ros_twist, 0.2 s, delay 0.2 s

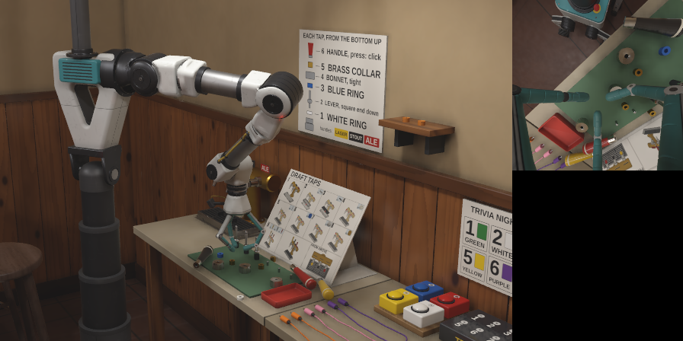R 196 -381 81, 0 0 -100, 98 -22 0, 32, tips 0 -22 167, 19 11 168, -19 11 167. Base. Camera -1595 -1310 882, 87 42 -25, 43 -90 0

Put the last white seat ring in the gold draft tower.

twist: {linear: {x: -0.188, y: -0.112, z: -0.078}, angular: {x: -0.04, y: -0.02, z: -0.30}}
gripper: {position: 0.032}
thumb: {thumb_x: 0.000, thumb_y: 0.000, thumb_z: 0.000}
index: {index_x: 0.000, index_y: 0.000, index_z: 0.000}
middle: {middle_x: 0.000, middle_y: 0.000, middle_z: 0.000}
cmd_vel: {linear: {x: 0.000, y: 0.000}, angular: {z: 0.00}}
